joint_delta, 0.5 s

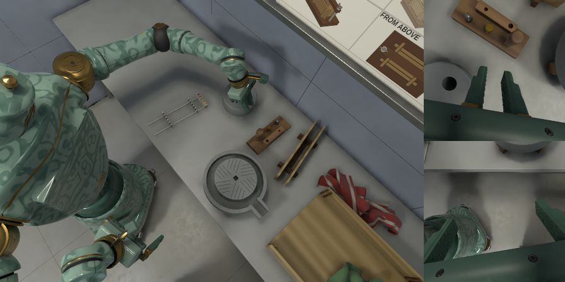R joints 82 58 -52 138 -117 95 -17, 404 -134 244, 21 50 -84, 92 -40 0, 110. L joints 84 56 -61 85 -133 93 -20, 638 361 171, 40 -13 -91, -31 -95 0, 22. Torso joints 239. Base. Camera 591 -154 982, -6 39 -92, 98 20 2

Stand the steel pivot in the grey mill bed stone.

R499502501501501499499500 L500500500502499500502500 B540577431
